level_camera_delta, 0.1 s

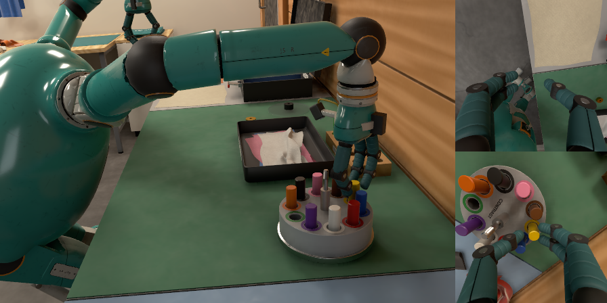R 188 345 618, 2 100 3, 69 -4 73, 22, tips 0 -20 145, 12 19 147, -12 19 146. L -303 201 1451, 0 100 1, 99 0 -17, 42, tips 0 30 146, 12 -29 147, -12 -29 146. Base. Camera 433, -3 40 92, 100 7 0

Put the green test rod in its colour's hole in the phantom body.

R500486500500500500501t500500500i500500500m500500500 L500500500500500500501t500500500i500500500 B500500500
